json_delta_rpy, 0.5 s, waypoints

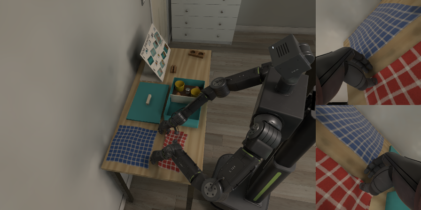R 581 141 19, 2 0 -100, 97 25 2, 22, tips 13 21 104, 18 57 106, 3 54 105, -11 54 102, -24 58 93. L 534 322 20, 1 1 -100, -97 -25 -2, 22, tips 13 -21 104, 17 -56 105, 3 -55 105, -11 -55 102, -24 -57 92. Base. Camera 198 788 1229, 34 -54 -77, -89 -45 -7

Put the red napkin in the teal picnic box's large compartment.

{"right": {"position": {"x": 12.2, "y": 3.4, "z": 2.5}, "rotation": {"roll": 0.1, "pitch": -0.2, "yaw": 0.0}, "grip": 0.31, "thumb": {"thumb_x": 0.0, "thumb_y": -1.5, "thumb_z": 0.0}, "index": {"index_x": -0.1, "index_y": 0.7, "index_z": -0.6}, "middle": {"middle_x": -0.1, "middle_y": 3.5, "middle_z": 0.3}, "ring": {"ring_x": 0.8, "ring_y": 3.7, "ring_z": 0.2}, "little": {"little_x": 0.9, "little_y": 2.0, "little_z": -0.5}}, "left": {"position": {"x": 12.7, "y": 3.9, "z": 2.5}, "rotation": {"roll": 0.1, "pitch": -0.1, "yaw": 0.0}, "grip": 0.31, "thumb": {"thumb_x": 0.1, "thumb_y": 1.3, "thumb_z": 0.0}, "index": {"index_x": 0.7, "index_y": -1.9, "index_z": -0.7}, "middle": {"middle_x": 0.8, "middle_y": -3.4, "middle_z": 0.3}, "ring": {"ring_x": 0.9, "ring_y": -3.5, "ring_z": 0.0}, "little": {"little_x": 1.1, "little_y": -3.2, "little_z": -0.9}}, "base": {"forward": 0.0, "left": 0.2, "turn_left": 0.0}}
